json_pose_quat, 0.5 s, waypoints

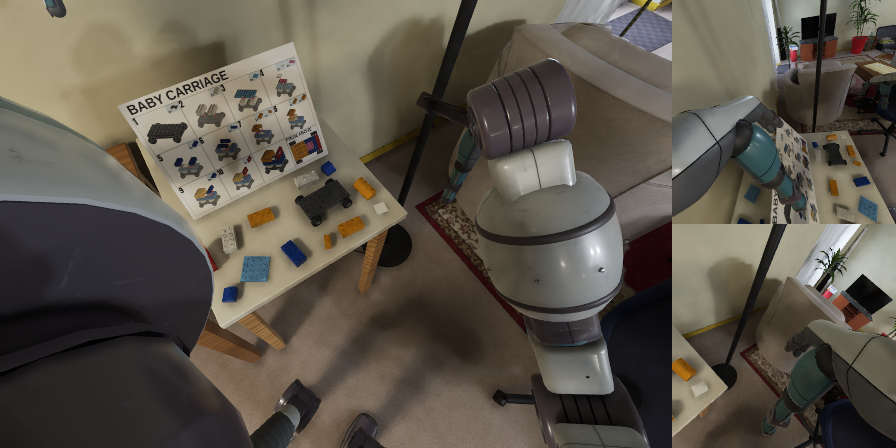R 596 73 1000, 0 0 -100, 100 0 0, 119, tips 21 -14 152, 30 130 154, 6 130 155. L 355 636 1230, -2 -39 -92, -100 5 0, 119, tips 21 14 152, 30 -130 154, 6 -130 154. Base. Head 38 61. Camera 157 41 1445, 38 30 -87, 62 -79 0
{"right": {"position": [0.596, 0.073, 1.000], "rotation": [0.001, -0.707, -0.707, -0.001], "gripper": 0.119, "thumb": [0.021, -0.014, 0.152], "index": [0.030, 0.130, 0.154], "middle": [0.006, 0.130, 0.155]}, "left": {"position": [0.355, 0.636, 1.230], "rotation": [0.144, 0.676, -0.709, 0.140], "gripper": 0.119, "thumb": [0.021, 0.014, 0.152], "index": [0.030, -0.130, 0.154], "middle": [0.006, -0.130, 0.154]}, "base": [0.000, 0.000, 0.000], "head": [0.668, 1.062]}

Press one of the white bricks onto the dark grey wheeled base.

{"right": {"position": [0.597, 0.073, 0.999], "rotation": [0.000, -0.707, -0.707, 0.000]}, "left": {"position": [0.355, 0.636, 1.229], "rotation": [0.143, 0.677, -0.708, 0.141], "thumb": [0.021, 0.013, 0.152]}, "base": [-0.065, 0.068, -0.214]}
